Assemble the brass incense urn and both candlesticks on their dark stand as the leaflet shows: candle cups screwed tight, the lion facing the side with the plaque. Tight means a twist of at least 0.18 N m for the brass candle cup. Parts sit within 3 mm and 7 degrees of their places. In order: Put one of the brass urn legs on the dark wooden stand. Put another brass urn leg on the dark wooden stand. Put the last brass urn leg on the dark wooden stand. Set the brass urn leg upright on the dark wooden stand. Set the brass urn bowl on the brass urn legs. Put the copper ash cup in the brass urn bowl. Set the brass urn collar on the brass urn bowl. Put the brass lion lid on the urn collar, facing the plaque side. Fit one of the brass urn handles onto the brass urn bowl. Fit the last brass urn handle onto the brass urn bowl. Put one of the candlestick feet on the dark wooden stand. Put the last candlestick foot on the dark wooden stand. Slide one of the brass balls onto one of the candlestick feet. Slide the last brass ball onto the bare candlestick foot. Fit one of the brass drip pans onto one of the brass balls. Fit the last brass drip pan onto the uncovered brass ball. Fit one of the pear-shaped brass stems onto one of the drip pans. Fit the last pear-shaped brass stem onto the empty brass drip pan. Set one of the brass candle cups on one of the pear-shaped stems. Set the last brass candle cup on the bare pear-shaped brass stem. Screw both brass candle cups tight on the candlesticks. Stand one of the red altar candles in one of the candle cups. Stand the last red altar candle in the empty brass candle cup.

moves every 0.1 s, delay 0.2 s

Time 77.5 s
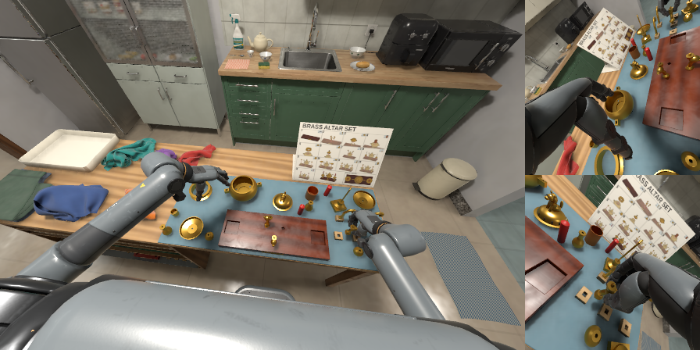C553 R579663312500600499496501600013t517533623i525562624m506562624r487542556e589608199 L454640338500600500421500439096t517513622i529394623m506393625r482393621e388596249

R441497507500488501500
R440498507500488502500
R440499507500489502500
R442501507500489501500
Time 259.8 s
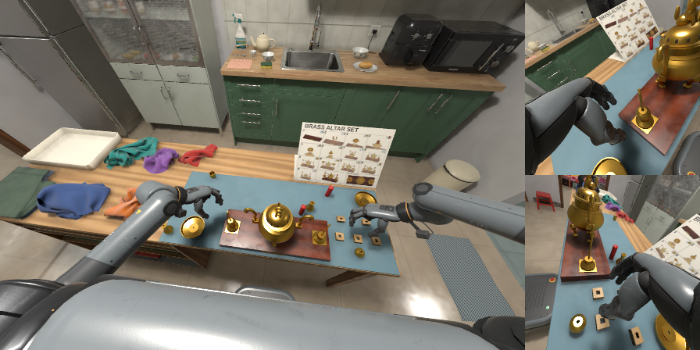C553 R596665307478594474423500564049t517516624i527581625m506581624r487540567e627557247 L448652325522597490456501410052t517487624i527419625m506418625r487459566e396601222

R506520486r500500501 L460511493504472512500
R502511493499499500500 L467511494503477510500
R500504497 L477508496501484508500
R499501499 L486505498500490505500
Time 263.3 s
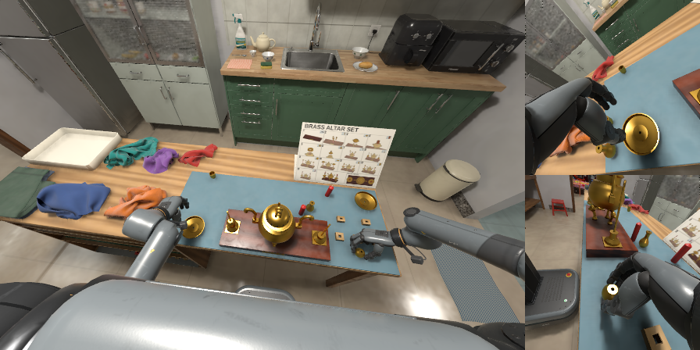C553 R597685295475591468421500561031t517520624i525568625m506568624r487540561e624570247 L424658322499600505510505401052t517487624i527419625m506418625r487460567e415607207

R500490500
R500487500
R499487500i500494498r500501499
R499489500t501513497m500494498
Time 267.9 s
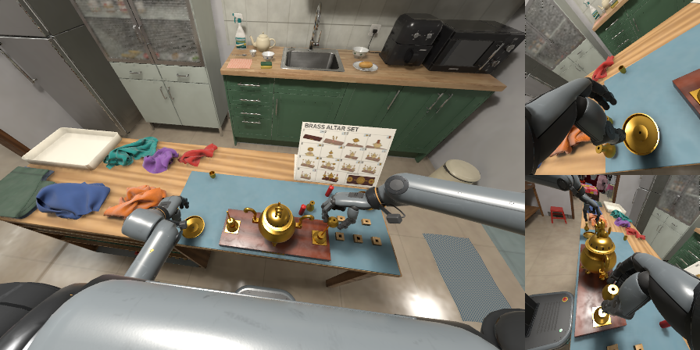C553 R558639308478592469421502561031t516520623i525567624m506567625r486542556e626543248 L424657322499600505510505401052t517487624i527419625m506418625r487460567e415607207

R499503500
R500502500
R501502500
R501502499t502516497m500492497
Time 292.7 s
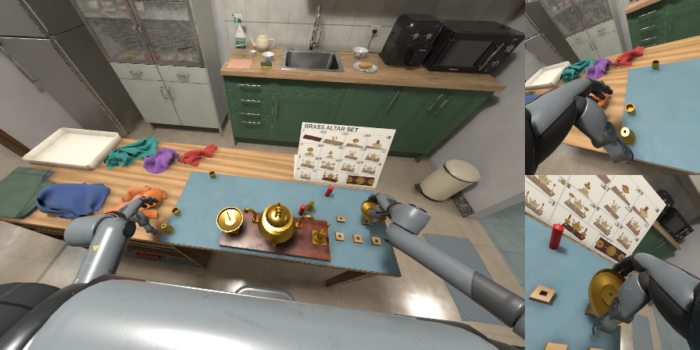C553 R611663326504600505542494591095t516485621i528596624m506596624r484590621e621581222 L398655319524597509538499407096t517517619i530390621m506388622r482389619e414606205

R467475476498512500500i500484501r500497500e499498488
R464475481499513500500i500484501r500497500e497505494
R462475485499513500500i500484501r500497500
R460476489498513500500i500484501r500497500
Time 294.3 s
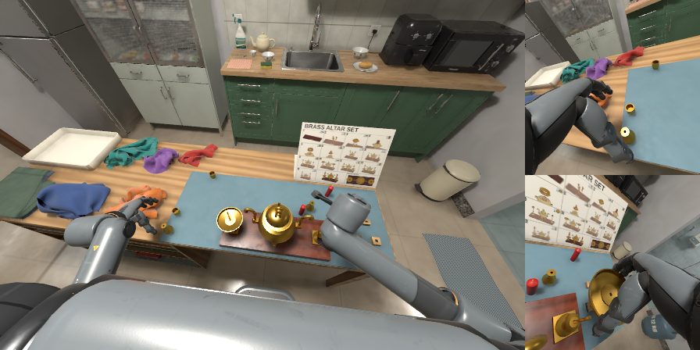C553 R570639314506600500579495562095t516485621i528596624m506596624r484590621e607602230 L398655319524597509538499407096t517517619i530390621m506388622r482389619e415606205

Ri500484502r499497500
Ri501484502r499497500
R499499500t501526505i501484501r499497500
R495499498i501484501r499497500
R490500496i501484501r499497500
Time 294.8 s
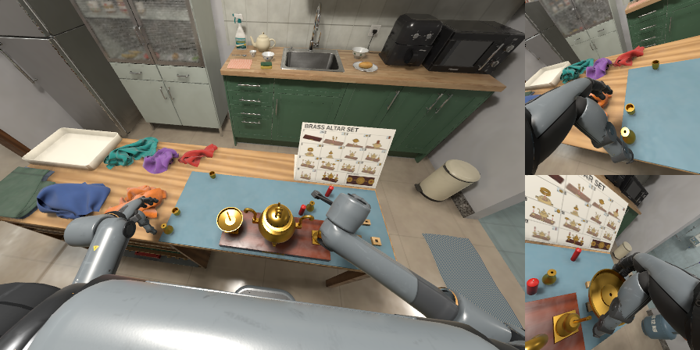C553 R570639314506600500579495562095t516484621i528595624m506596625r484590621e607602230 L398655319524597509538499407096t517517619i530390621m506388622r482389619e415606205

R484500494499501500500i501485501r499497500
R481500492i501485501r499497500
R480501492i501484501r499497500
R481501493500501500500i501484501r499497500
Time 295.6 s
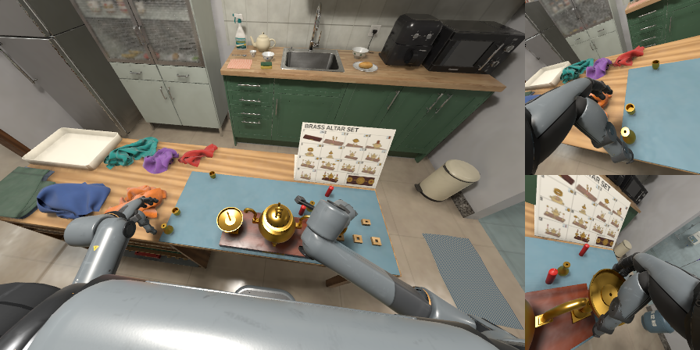C553 R558641309506600499580496560095t516484621i528595624m506596625r484590621e600608233 L398655319524597509538499407096t517517619i530390621m506388622r482389619e415606205

Ri501485501m499483499r499498500
Ri501485501r498499500
Ri501485501r498499500
Ri501485501r498498500
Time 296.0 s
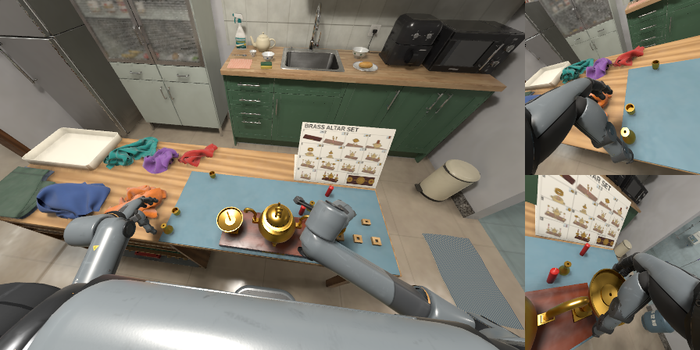C553 R558641309506600499580496560095t516484621i528595624m506596625r484590621e601608234 L398655319524597509538499407096t517517619i530390621m506388622r482389619e415606205

Ri501485501r498498500
Ri501485501r498498500
Ri501485501r498498500
R500500500499500499500i501485501r498498500
R501501499i501485501m499483499r498498500
R502501499499499499500t500524505i501485501m499483499r498498500
R503502500i501485501m499483499r498498500
R503502500i501485501m499483499r498498500
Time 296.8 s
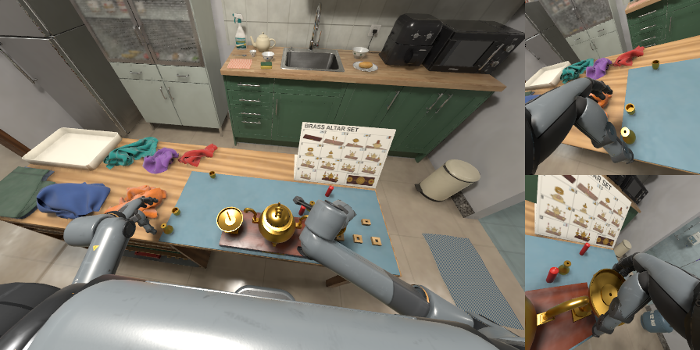C553 R558641309507600498579496561095t516484621i528595624m506596625r484590621e601607234 L398655319524597509538499407096t517517619i530390621m506388622r482389619e415606205

R503502500i501485501m499484499r498498500
R501502500i501485501m499484499r498498500
R500502500i502485501m499483499r498498500
R499503499i502485501m499483499r498498500
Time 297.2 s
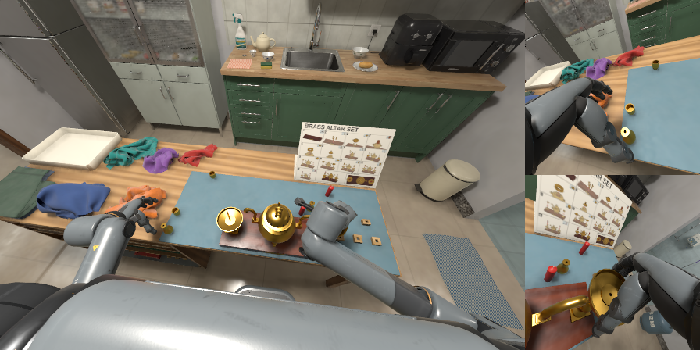C553 R559642309508600498579496561095t516484621i528595624m506596625r484590621e601607233 L398655319524597509538499407096t517517619i530390621m506388622r482389619e414606205

R499503499i502485501m499483499r498498500
R499501500i502485501m499483499r498498500
Ri502485501m499483499r498498500
Ri502485501m499483499r498498500
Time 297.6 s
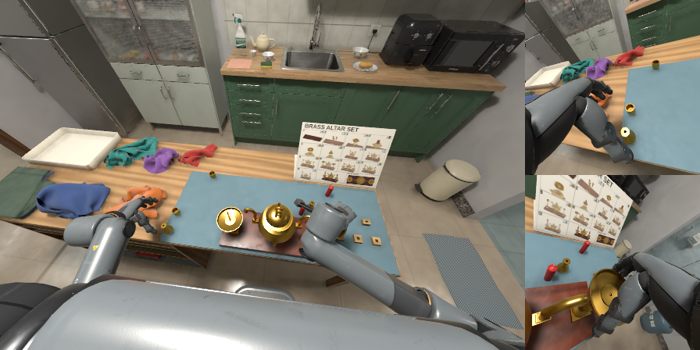C553 R559644309508600498579496561095t516484621i528595624m506596625r484590621e601607233 L398655319524597509538499407096t517517619i530390621m506388622r482389619e415606205

Ri502485501m499483499r498498500
R500500500i502485501m499483499r498498500
R500504500i502485501m499483499r498498500
R500510499i502485501m499483499r498498500
R500517499i502485501m499483499r498498500
R500524499i502485501m499483499r498498500
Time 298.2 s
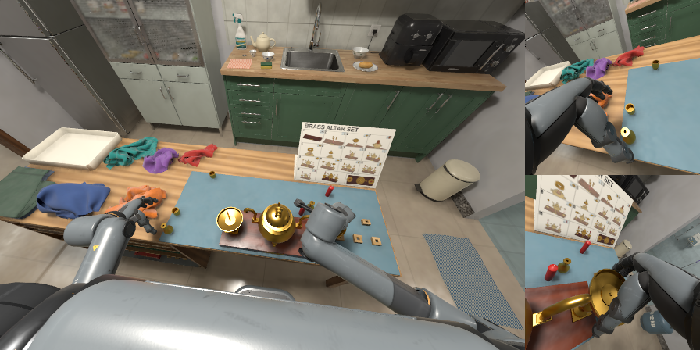C553 R559645309508600498579495561095t516484621i528595624m506596625r484590621e601607233 L398655319524597509538499407096t517517619i530390621m506388622r482389619e415606205

R499525500i502485501m499483499r498498500e499501498
R499524500i502485501m499483499r498498500e499500499
R499520499501501500500i502485501m499483499r498498500e498501498
R500515499i502485501m499483499r498498500
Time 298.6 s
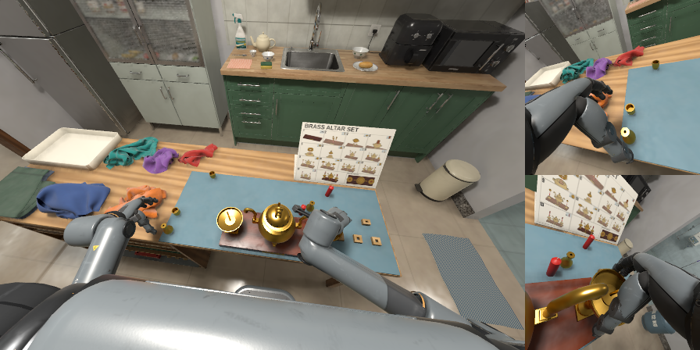C553 R559657309508600497579495561095t516484621i528595624m506596625r484590621e600608231 L398655319524597509538499407096t517517619i530390621m506388622r482389619e414606205

R500509499i502485501m499483499r498498500
R500504500i502485501m499483499r497498500
R500501500i502485501m499483499r497498500
Ri502485501m499483499r497498500
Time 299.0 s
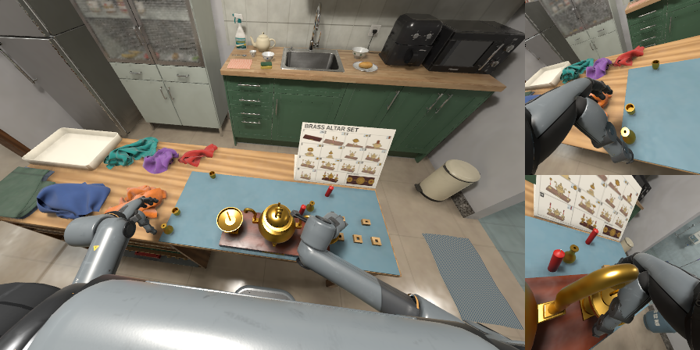C553 R559662309508600498580495560095t516484621i528595624m506596625r484590621e599609231 L398655319524597509538499407096t517517619i530390621m506388622r482389619e415606205

Ri502485501m499483499r497498500
Ri502485501m499483499r497498500
Ri502485501m499483499r497498500
Ri503485501m499483499r497498500
Ri503485501m499483499r497498500
Ri503485501m499483499r497498500 Lt500499501i500501501m500501501r500501500
Ri503485501m499483499r497498500 Lt500498501i500502501m500502501r502520502
Ri503485501m499483499r497498500 Lt500497502i500503502m500503502r504551491
Ri503485501m499483499r497498500 Lt500496502i500504502m500504502r505565462
Ri503485501m499483499r497498500 Lr503545451
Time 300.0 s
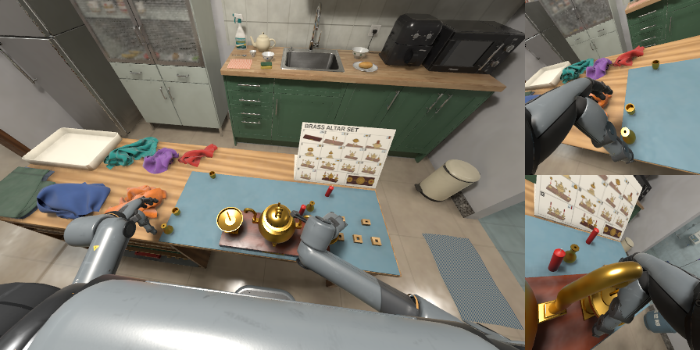C553 R559662309508600498580495560095t516484621i528595624m506596625r484590621e599609231 L398655319524597509538499407096t517516620i529391622m506390623r484414620e415606205

Ri503485501m499483499r497498500 Li500501501r501519463
Ri503485501m499483499r497498500
Ri503485501m499483499r497498500 Lr500501493
Ri503485501m499483499r497498500 Lr500500495
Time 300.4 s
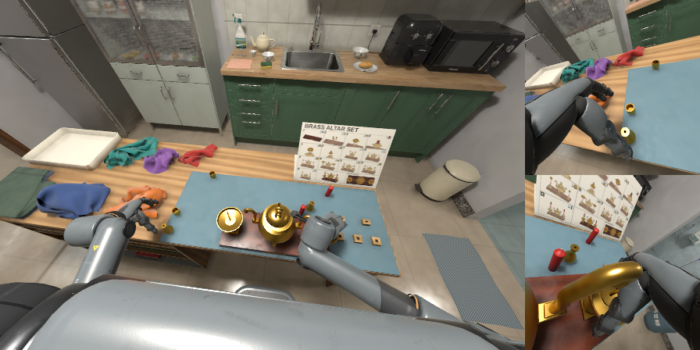C553 R559662309508600498580495560095t516484621i528595624m506596625r484590621e599609231 L398655319524597509538499407096t517513622i529394623m506393625r487460572e415606205

Ri503485501m499483499r497498500
Ri503485501m499483499r497498500
Ri503485501m499483499r497498500
Rt499524505i503485501m499483499r497498500
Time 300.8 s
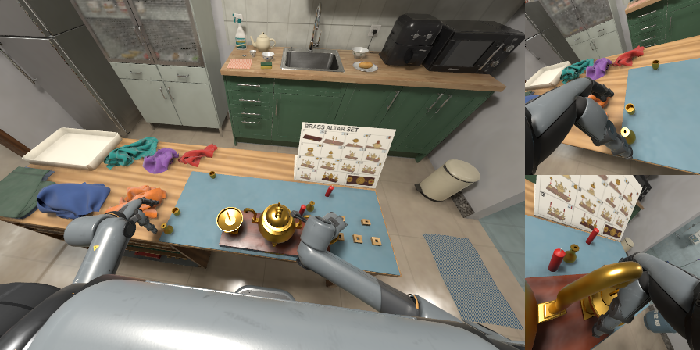C553 R559662309508600498580495560095t516484620i528595624m506596625r484590621e599609231 L398655319524597509538499407096t517513622i529395624m506393625r487460567e415606205

Ri503485501m499483499r497498500
Ri503485501m499483499r497498500
Rt500524505i503485501m499483499r497498500
Ri503485501m499483499r497498500
Ri503485501m499483499r497498500
Ri503485501m499483499r497498500
Ri503485501m499483499r497498500
Ri503485501m499483499r497498500
Ri503485501m499483499r496498500
Rt501524505i503485501m499483499r496498500
Ri503485501m499483499r496498500
R499500500t501522505i501486502m499487500r498498500 Lt499495501i500501500m500501500
Rt500510503i502494501m499493500r499499500 L500506499t499487502i499507501m500507500
Rt499500500i500499500m500500501r500501500 L501515498t500483501i499511500m500512500
Rt500499499i500501500m500501500 L502525497t500486500i499509499m500512500
Rt500498499i500501500m500501500r500502500 L503533497500501500500t500489500m500512500
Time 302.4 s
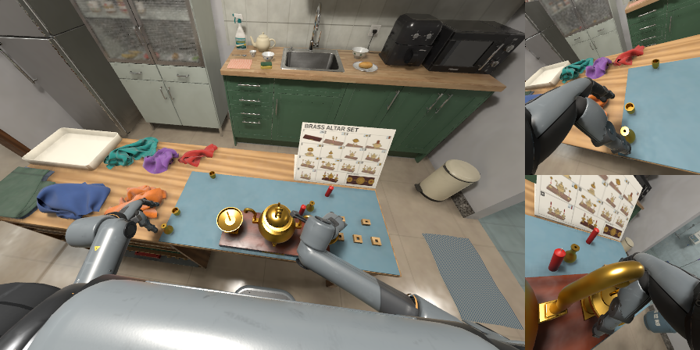C553 R559662309508600498580495560096t516483620i528597624m506597626r483591621e599609231 L398659318524597509538499407078t517498624i528407626m506402625r487460567e415606205

Rt500498498i500502500m500502499r500502500 L503530497t500493500i499506499m500512500
Rt500496498i500503500m500504500r500504500 L501520498t500495500m500511500
R500497499t500494497i501511498m500513497r499512500 L500510499t500497500i499506500m500505500
R499492498t501497498i501513496r499515498 L500503500500500499500i499505500m500504500
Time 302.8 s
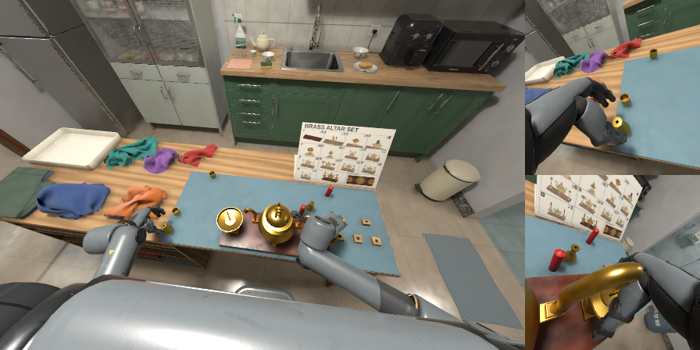C553 R559662309508600498580495560096t516480618i528599624m506600625r483593621e599609231 L399670317524597509537499407059t517490623i527413625m506415625r487460567e418608205

R498483498t501501500i501508497r499513497 Lt500496500i500502500m500501500
R496475497t501504502r499508498 Lt500501500i500501500
R495469496t500504502 Lt500501500i500501500
R494466496500499500500t500504502e502499506 Lt500501500i500502500m500501500
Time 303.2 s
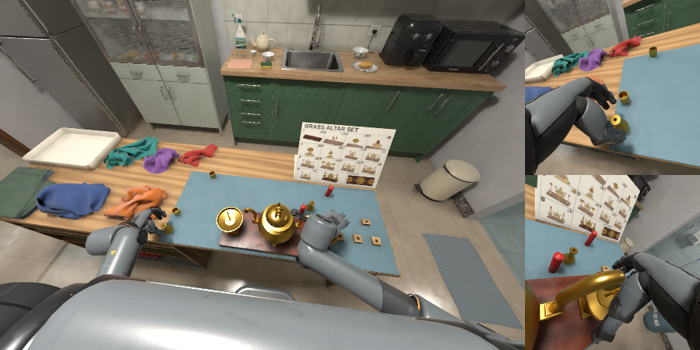C553 R558655308508600498580495560096t517479617i530611621m506611622r482609619e599609231 L399671317525596509537499407053t517487624i527417625m506418625r487460567e418608206

R494463497500496501500e505496507
R495463497500492501500e508494505
R495465504502485503500e515487503
R496471514503477505500
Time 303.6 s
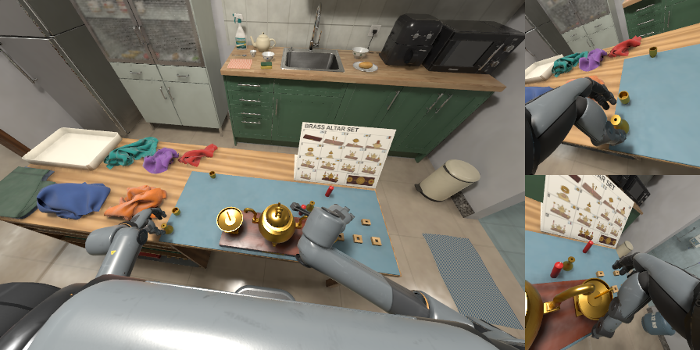C553 R555639306507600499576495565096t517483619i530611621m506611622r482611619e601607233 L399670317525596509537499407053t517488624i527419625m506418625r487460567e418608206

R499484527503471507500
R501498538503467508500
R503511544503466509500
R504522545502466509500e520471506
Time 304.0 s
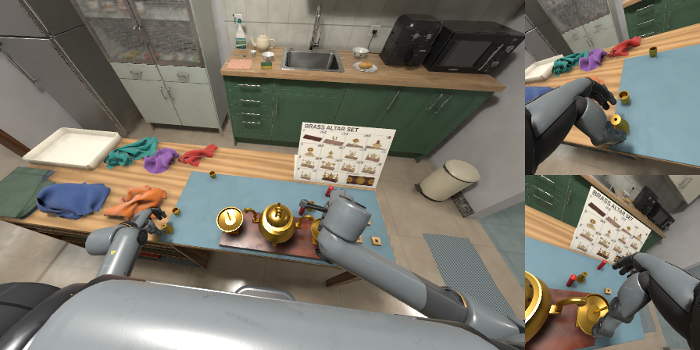C553 R554632317497600504543498590096t517483619i530611621m506611622r482611619e612596233 L399670317525596509537499407053t517488624i527419625m506419625r487460567e418608206

R505529542500466509500
R505533539500466510500
R505534534499470510500
R505532528499474508500
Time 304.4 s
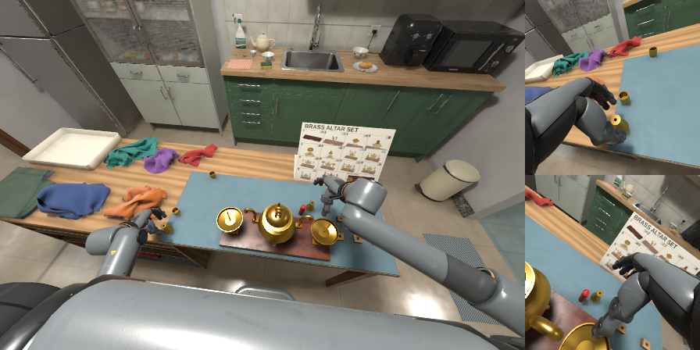C553 R554644335483599498492501600096t517483619i530611621m506611622r482611619e619586239 L399671317525596509537499407053t517488624i527419625m506419625r487460567e418608206

R504525519500481506500
R503516512500489504500
R502508505500495502500 L500500499
hold
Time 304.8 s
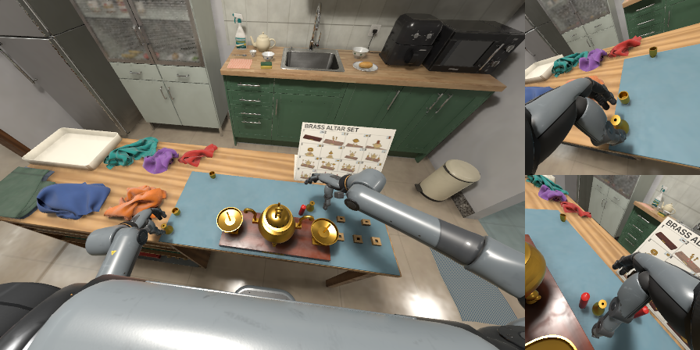C553 R555655344476597490462500592096t517483619i530611621m506611622r482611619e618581251 L399671317525596509537499407053t517488624i527419625m506419625r487460567e418608206

hold
hold
hold
L500503500
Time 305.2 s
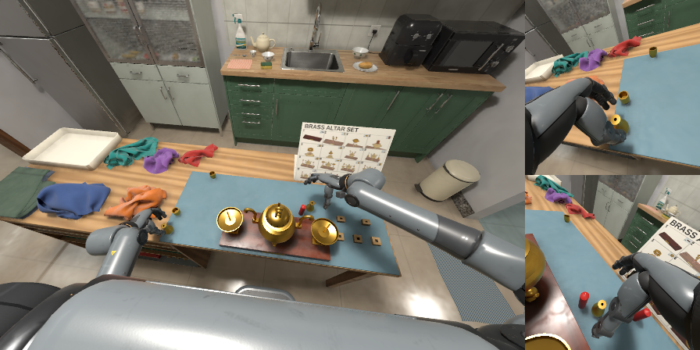C553 R556655344476596490461500592096t517483619i530611621m506611622r482611619e618581252 L399671317525596509537499407053t517488624i527419625m506419625r487460567e418608206

L500507500
L500512500
L500516500500500501500
L500518500
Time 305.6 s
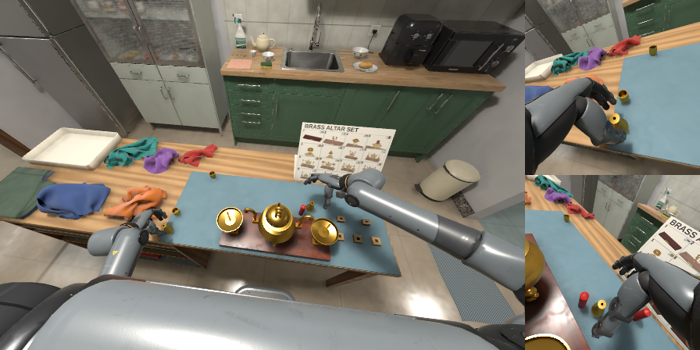C553 R556655344476596490461500592096t517483619i530611621m506611622r482611619e618581252 L399674317525596509537499407053t517488624i527419625m506419625r487460567e418609207

L500519500
L500518500
L500516500t500497500i500503500m500503500
L500512500t500495500i500505500m500505500
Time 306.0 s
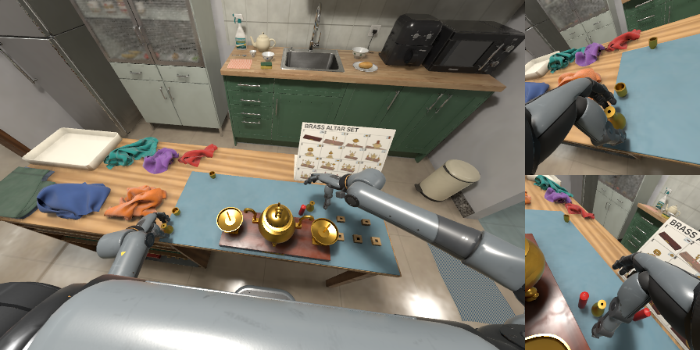C553 R556655344476596490461500592096t517483619i530611621m506611622r482611619e618581252 L399683317524597509537499407053t517488624i527419625m506419625r487460567e419610209

L501507500m500505500
L501503500t500496500i500505500m500505500
L500501499500501500500t500496500i500505500m500505500
Lt500496500i500505500m500505500
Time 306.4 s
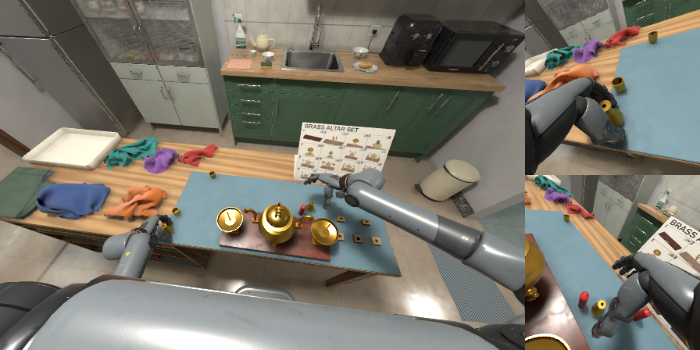C553 R556655344476596490461500592096t517483619i530611621m506611622r482611619e618581252 L399685317524597509536499407042t517483624i526425625m506425625r487460567e420611210

L500500500500500500500t500496500i500505500m500505500
Lt500496500i500505500m500505500
Lt500496500i500505500m500500499
Lt499500500i500501500m500501500
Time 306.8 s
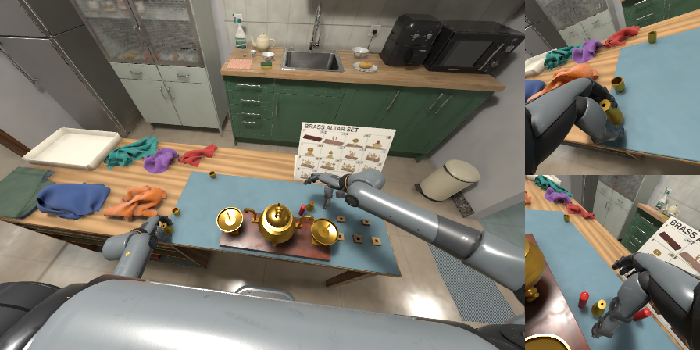C553 R556655344476596490461500592096t517483619i530611621m506611622r482611619e618581252 L399685317524597509536499407033t517479624i526431625m506429625r487460567e420611210

Lt500494499i500502499m500504499r500499499
Lt501489498i500505499m500507499r500500497
Lt501488498m500507498
Lt501488498i500506499m500507498r500500497
Lm500507498r500500497
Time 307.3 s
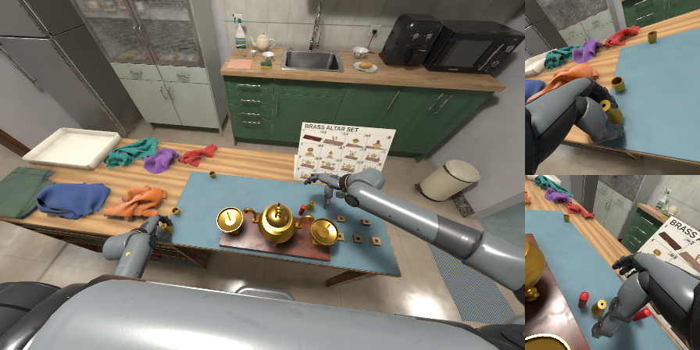C553 R556655344476596490461500592096t517483619i530611621m506611622r482611619e618581252 L399685317524597509536499407031t517478623i526431625m506430625r487460565e420611210

Lr500500497
Lr500500497
hold
L500498499r500500497
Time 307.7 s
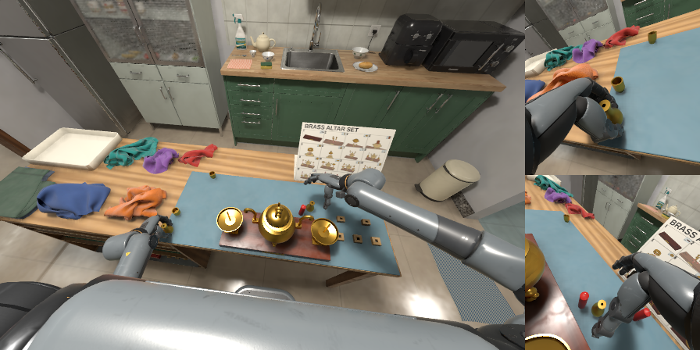C553 R556655344476596490461500592096t517483619i530611621m506611622r482611619e618581252 L399685317524597509536499407031t517478624i525431625m506430625r487460561e420611210

L500495499500499499500
L499490500
L500487500t502486497i499507499m500508498r500499499
L500486500t502484496i499508498
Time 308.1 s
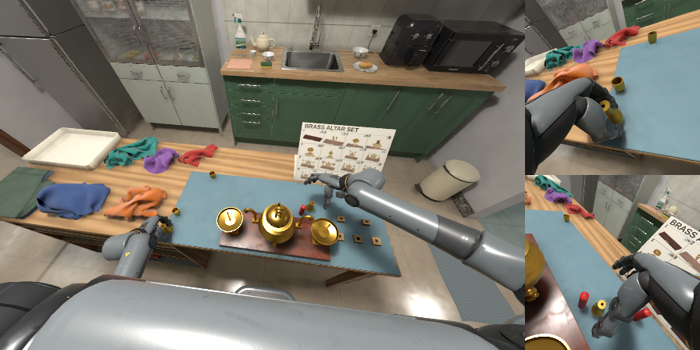C553 R556655344476596490461500592096t517483619i530611621m506611622r482611619e619581252 L399684317525596509537499407030t517478624i525432625m506430625r487460558e420611209

L500488500t502483496m500509497r500499499
L500492500r500499499
Lr500499499
Lr500498499
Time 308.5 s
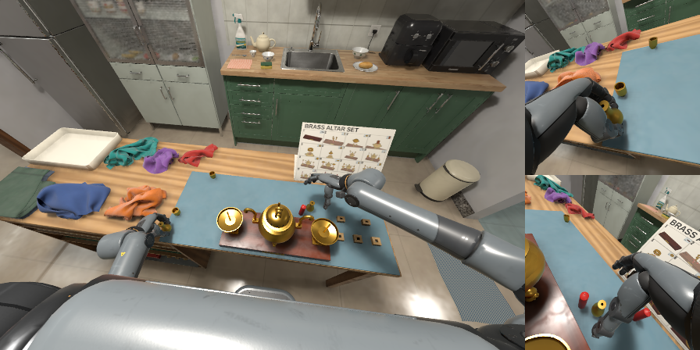C553 R556655344476596490461500592096t517483619i530611621m506611622r482611619e618581252 L399679317525596509537499407030t517477624i525432625m506431625r487459557e419610208

hold
hold
L500489500500499501500
L500478500500497501500
L500463499500495500500
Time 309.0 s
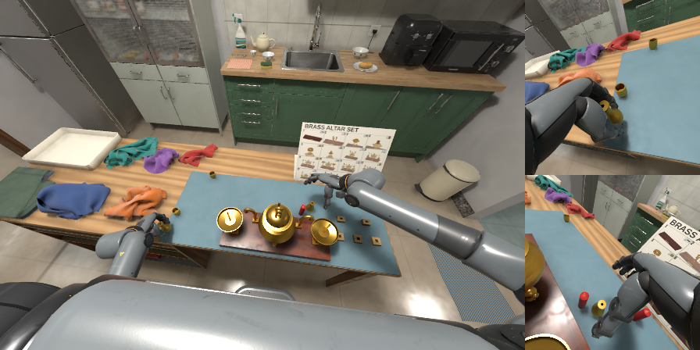C553 R556655344476596490461500592096t517483619i530611621m506611622r482611619e619581252 L399678317525597509537499407030t517477624i525432625m506431625r486457556e420610207

L502449499499494501500
L504441502499492501500
L508441505500491501500
L517446512500492501500
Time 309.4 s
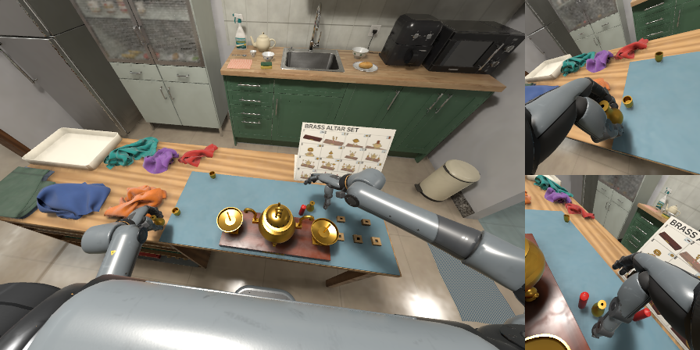C553 R556655344476596490461500592096t517483619i530611621m506611622r482611619e619581252 L400657318523597511546499411030t517477624i525432625m506431625r486457556e422609204

L527455520499492501500
L539470526499492501500
L549483527499492501500e510518532
L556490522499492501500e505513528
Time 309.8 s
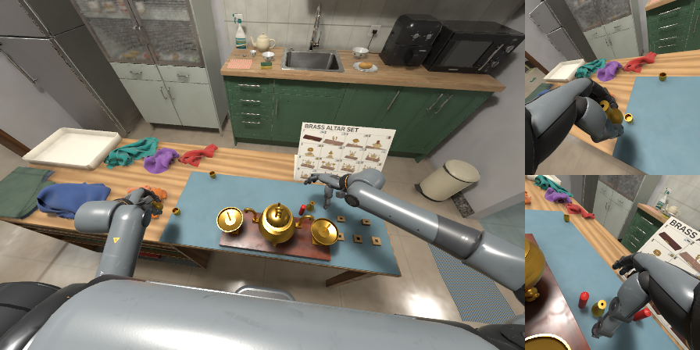C553 R556655344476597490461500592096t517483619i530611621m506611622r482611619e619581252 L413638327519597513559500419030t517477624i525432625m506431625r486457556e426614212

L560495514500491501500e507510523
L561496503500491501500e505506517
L561497493499492501500e507505513
L558498484499493501500e504503508
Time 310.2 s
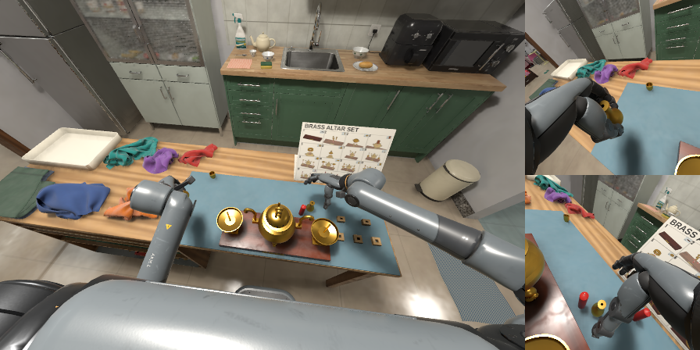C553 R556655344476596490461500592096t517483619i530611621m506611622r482611619e618581251 L439636331515598515569501428030t517477624i525432625m506431625r486457556e429619222

L554499477499493501500e509503502
L544500474499493500500e510502498
L535501476499495500500e502501500
L522503483499497500500e498500501
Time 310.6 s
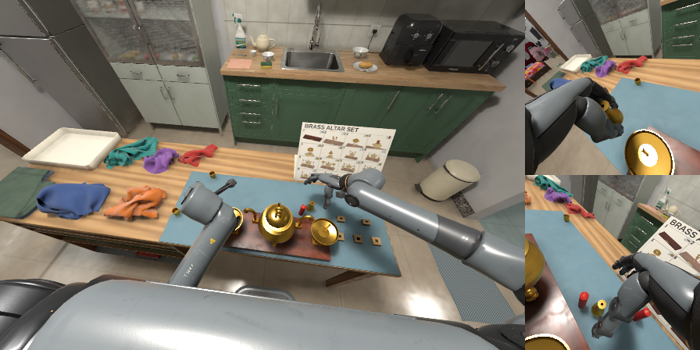C553 R556655344476596490461500592096t517483619i530611621m506611622r482611619e618581251 L459635322512598516576501435030t517477624i525432625m506431625r486457556e432620224

L511504491e500500499
L504503496
hold
hold
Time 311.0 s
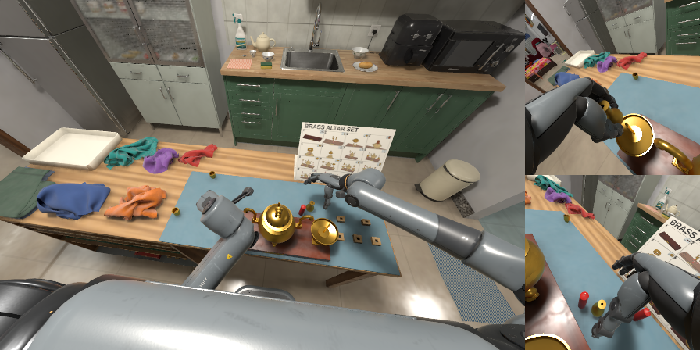C553 R556655344476596490461500592096t517483619i530611621m506611622r482611619e619581252 L465637317512598516578501437030t517477624i525432625m506431625r486457556e432620224

hold
hold
L503500501500499500500
L506501502500499499500
L508502503
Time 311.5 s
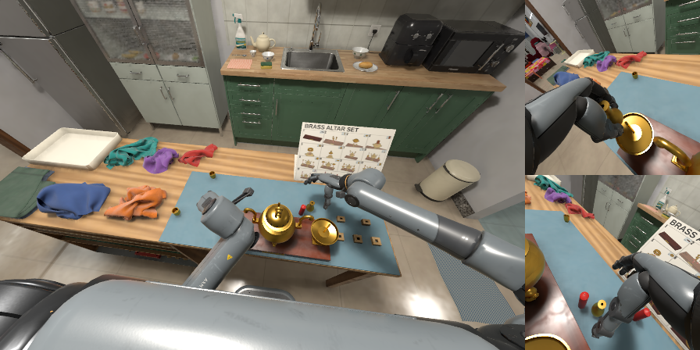C553 R556655344476596490461500592096t517483619i530611621m506611622r482611619e619581252 L466637317512598516578501438030t517477624i525432625m506431625r486457556e433620224

L509503503
L507502502
L504501500501500499500
hold
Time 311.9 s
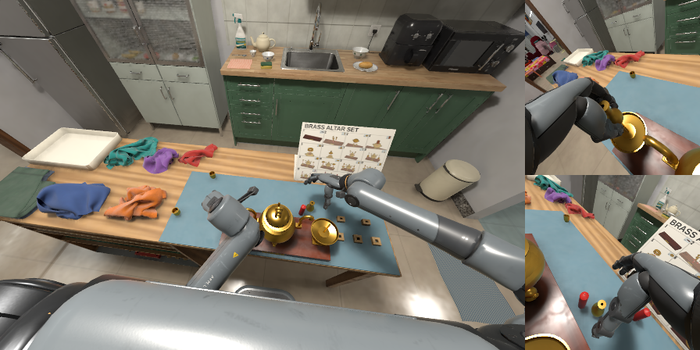C553 R556655344476596490461500592096t517483619i530611621m506611622r482611619e618581252 L469638319513598516578500438030t517477624i525432625m506431625r486457556e435621226

hold
hold
hold
hold
L500500500500500501500
